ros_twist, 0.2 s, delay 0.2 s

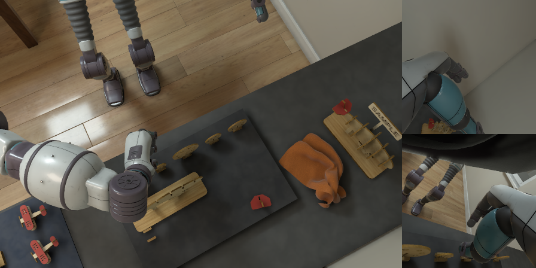R 674 59 935, -9 29 -95, -97 17 15, 22, tips 21 29 153, 23 87 154, 9 54 93. L 567 403 1357, 90 37 -23, 38 -93 0, 119, tips 21 13 152, 30 -130 154, 6 -130 154. Camera 965 112 1984, -28 8 -96, 29 96 0

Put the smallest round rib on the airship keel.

right_twist: {linear: {x: 0.029, y: -0.015, z: 0.006}, angular: {x: 0.33, y: 0.02, z: 0.30}}
right_gripper: {position: 0.022}
right_thumb: {thumb_x: 0.000, thumb_y: 0.000, thumb_z: 0.000}
right_index: {index_x: 0.000, index_y: 0.000, index_z: 0.000}
right_middle: {middle_x: 0.000, middle_y: 0.000, middle_z: 0.000}
left_twist: {linear: {x: 0.000, y: 0.000, z: 0.000}, angular: {x: 0.00, y: 0.00, z: 0.00}}
left_gripper: {position: 0.119}
left_thumb: {thumb_x: 0.000, thumb_y: 0.000, thumb_z: 0.000}
left_index: {index_x: 0.000, index_y: 0.000, index_z: 0.000}
left_middle: {middle_x: 0.000, middle_y: 0.000, middle_z: 0.000}
